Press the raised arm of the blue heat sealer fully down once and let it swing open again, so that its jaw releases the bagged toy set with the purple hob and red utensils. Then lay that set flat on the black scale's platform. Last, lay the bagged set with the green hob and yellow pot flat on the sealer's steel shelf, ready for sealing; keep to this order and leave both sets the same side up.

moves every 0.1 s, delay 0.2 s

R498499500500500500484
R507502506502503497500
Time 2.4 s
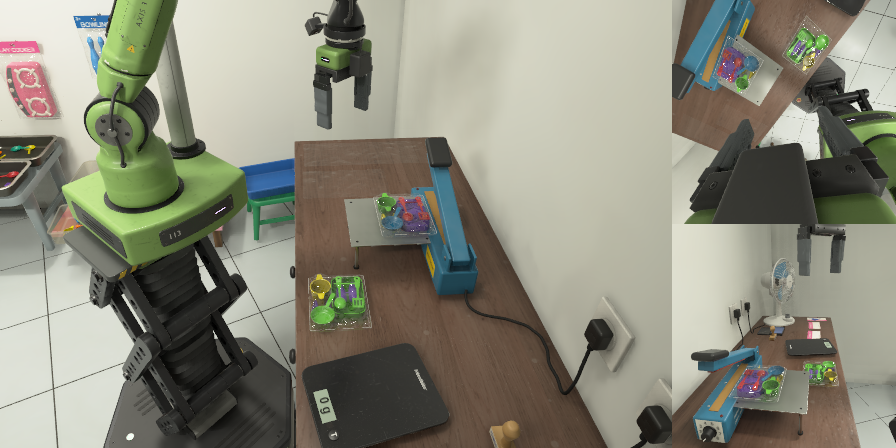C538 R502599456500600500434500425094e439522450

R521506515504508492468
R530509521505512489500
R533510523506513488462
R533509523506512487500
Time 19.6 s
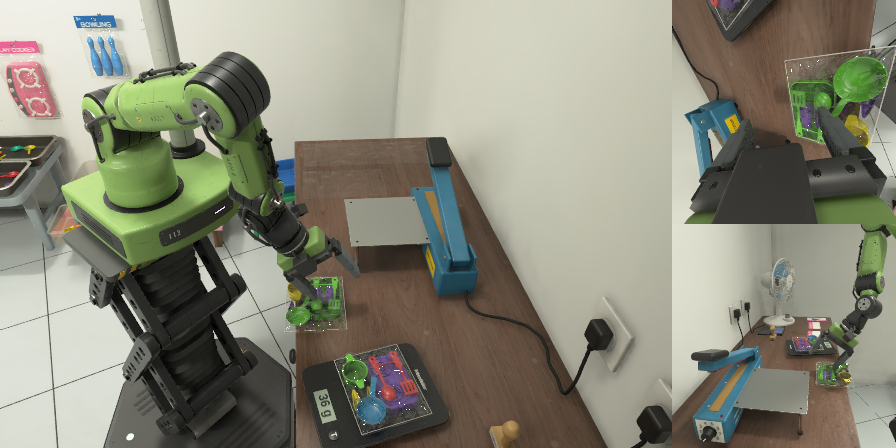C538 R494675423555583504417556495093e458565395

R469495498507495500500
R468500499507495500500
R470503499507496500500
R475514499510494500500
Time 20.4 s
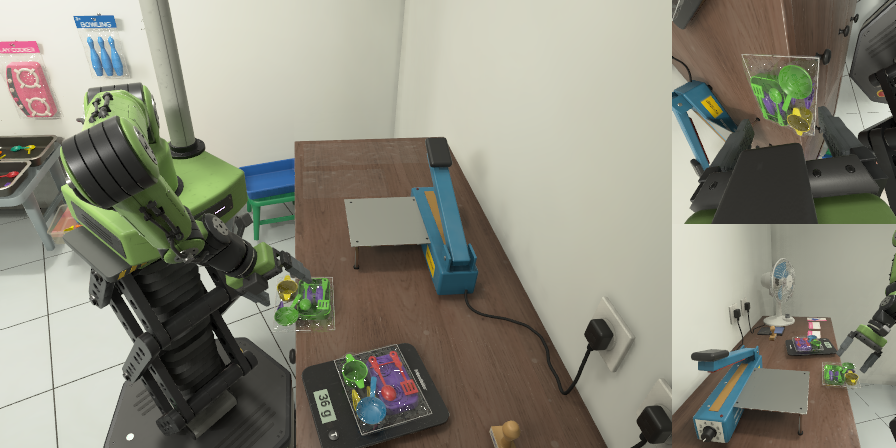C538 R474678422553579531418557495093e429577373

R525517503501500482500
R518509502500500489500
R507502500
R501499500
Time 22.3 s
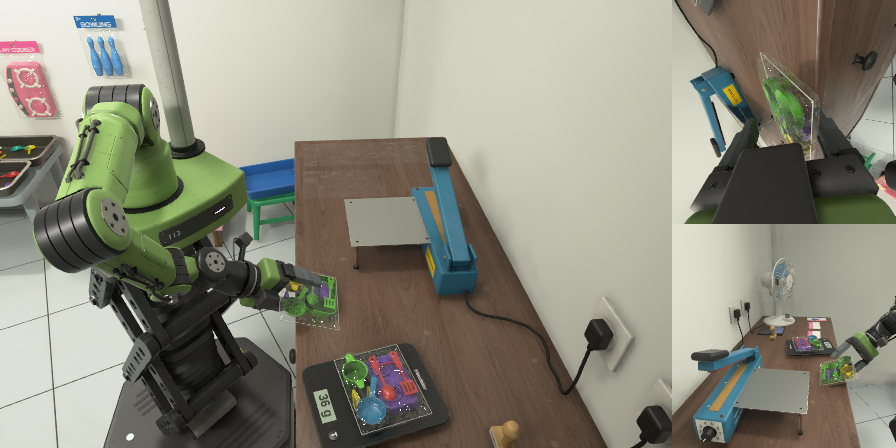C538 R483678423571561535436576496064e419593369

R500495500500500500467
hold
R499499501500500500460
R499499501500500500466
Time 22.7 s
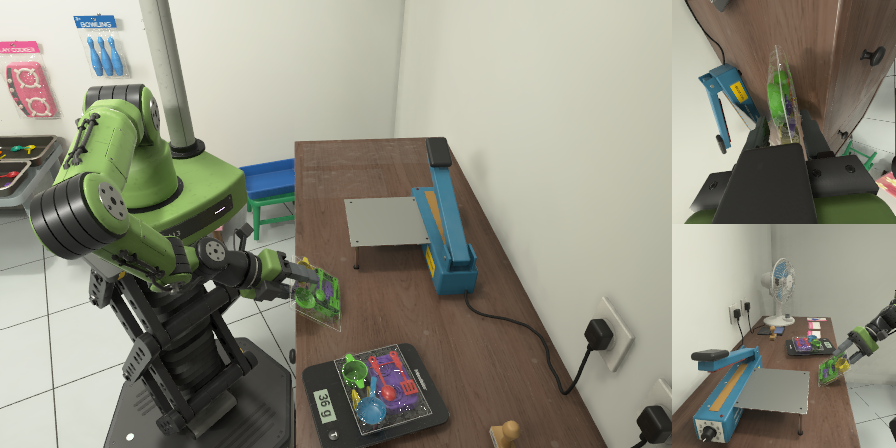C538 R484675423571561535436577496038e419590369

R501496501
R512482501
R525467502
R531460502
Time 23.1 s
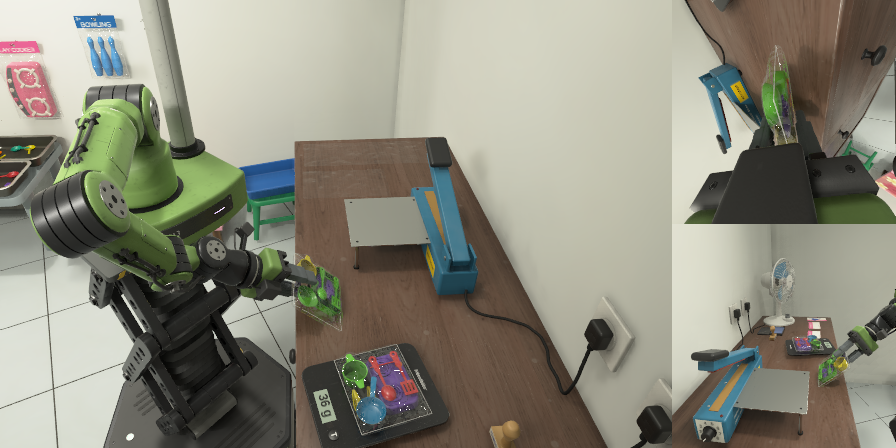C538 R486672423571561535436577496033e421587370

R529461503
R517474502500500499500
R505490501
hold
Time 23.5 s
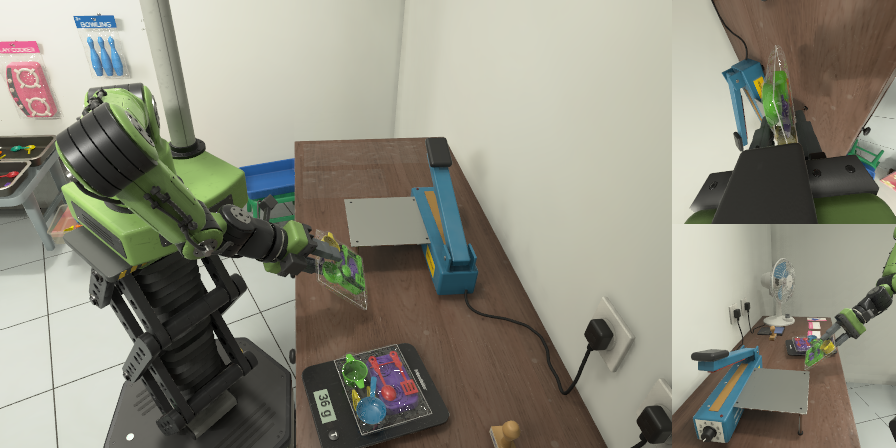C538 R497658423571561535436576496033e430571375

hold
hold
R511483503
R523467507500501500500
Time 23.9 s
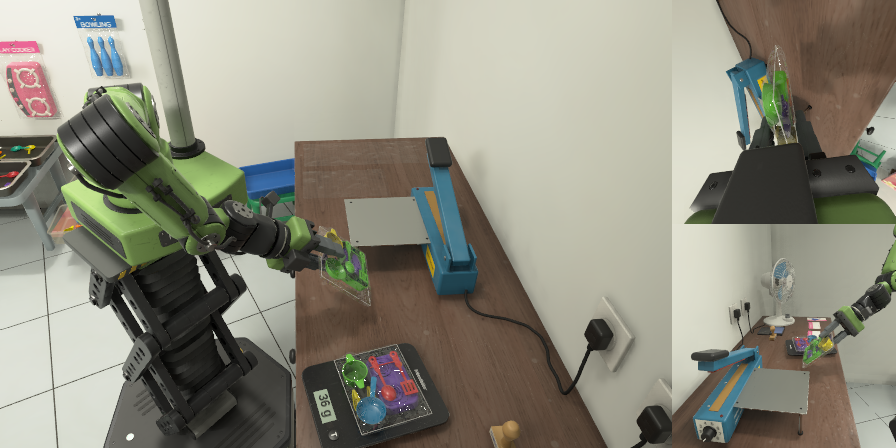C538 R498657423571561535436577496033e431569376

R529467518
R530476528e526478527
R528486536500501499500e531490526
R525494540e535496528
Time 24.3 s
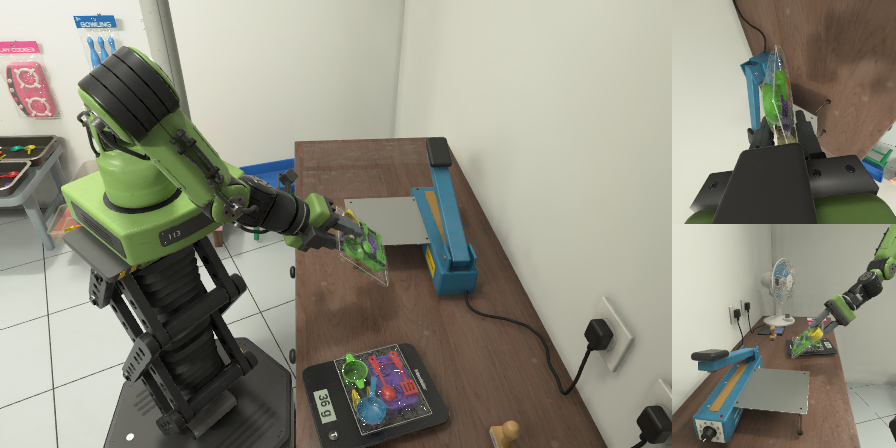C538 R508646429571561535436576497033e437558384

R524498542500501500500e536499531
R523500542e534499534
R523500543499501500500e533500538
R523500542
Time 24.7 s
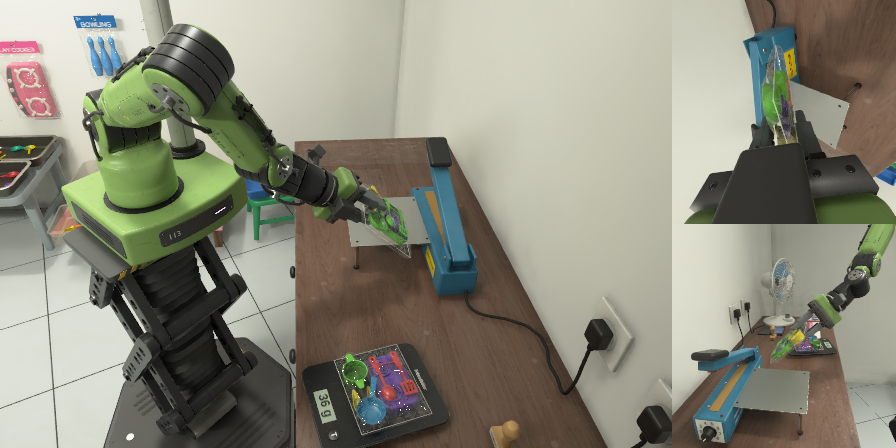C538 R520644446571561534436577498033e452555396

R523501542500501500500
R521505540500501500500
R517515533
R511524524500501500527
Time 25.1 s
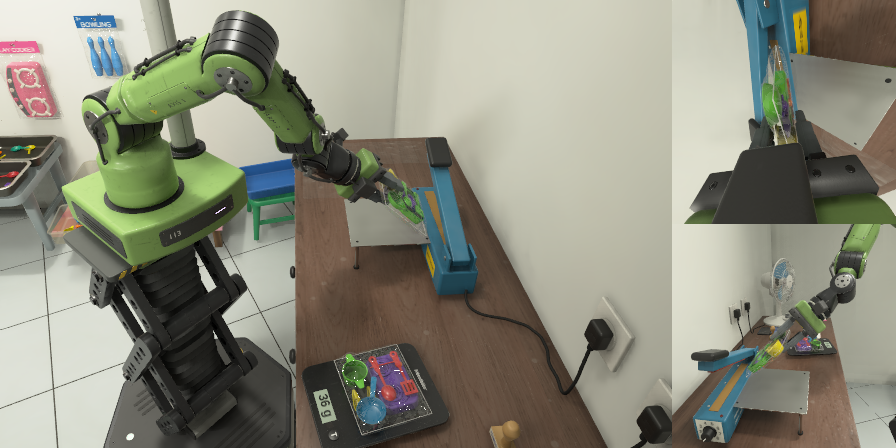C538 R531646464572561533436576498033e465555412

R505522512
R500514502
R498506498
hold
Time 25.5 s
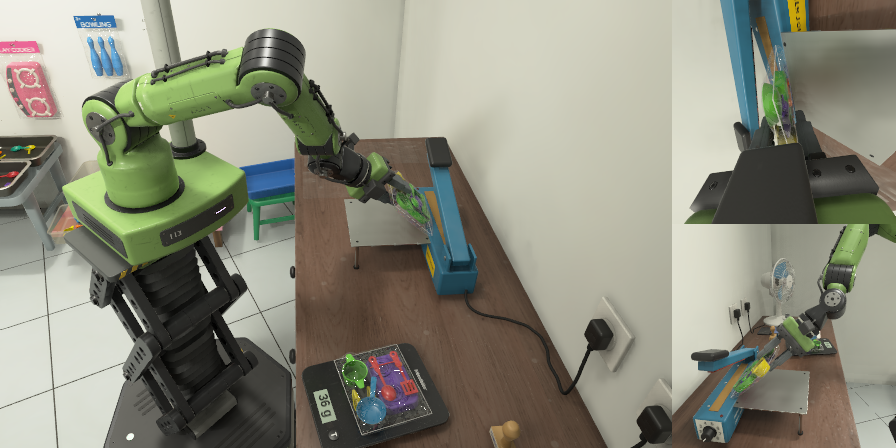C538 R535655473572561533435576499041e475565422

hold
hold
hold
hold
hold
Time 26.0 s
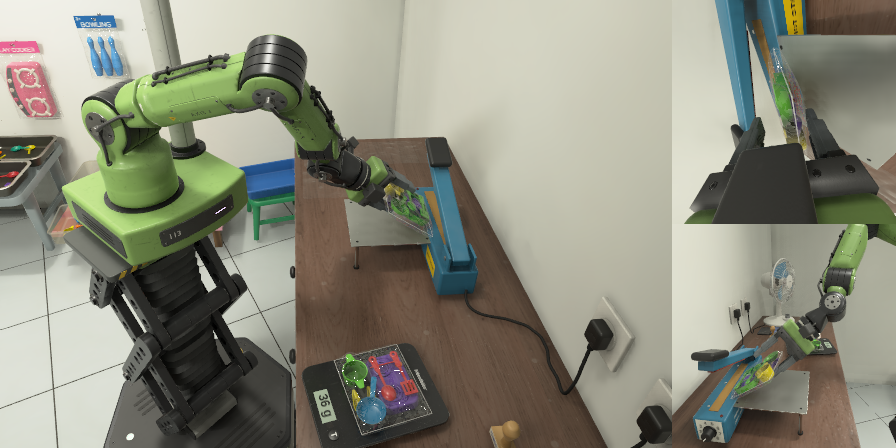C538 R535656473572561532435576499060e475566421

hold
R498498500
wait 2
R499498499
hold
R498499499
R494505498
R490511496
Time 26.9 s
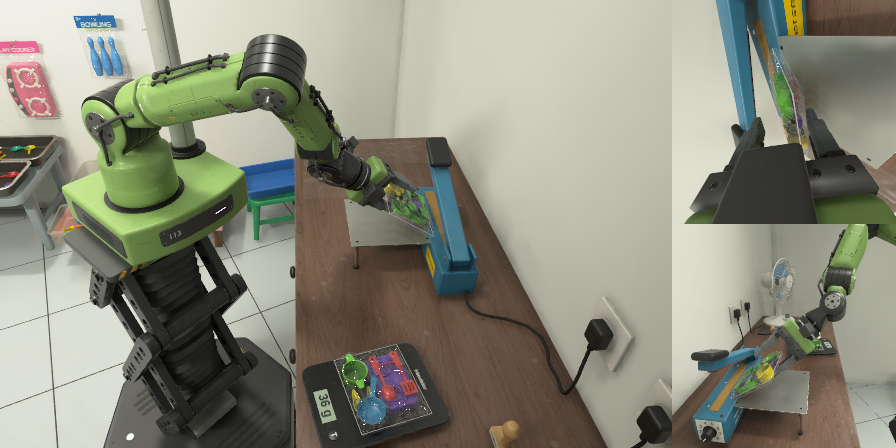C538 R535655472572561532435576499060e475565421

R489513494
R487513494
R481507496
R474501498
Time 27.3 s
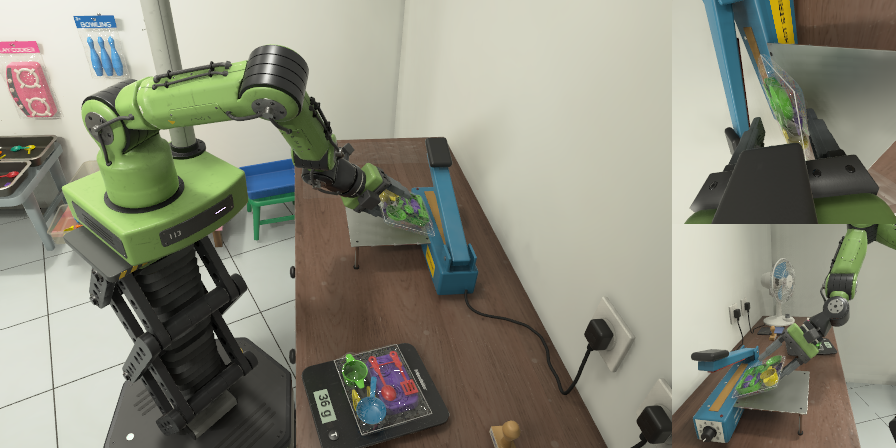C538 R532660470572561532435576499060e475571418

R473490499
R476480499500500499517
R480469500
R483461500500499500534
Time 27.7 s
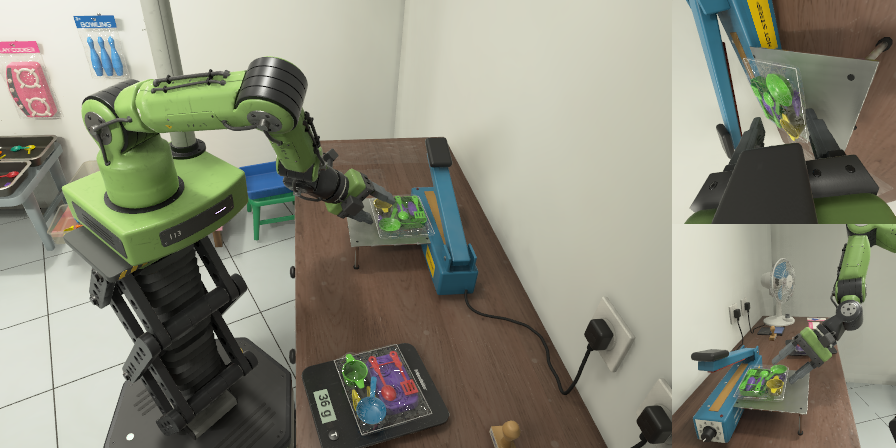C538 R522659470572561532436577499060e473568415

R484457500
R486459500500500500500
R491475500
R496491500
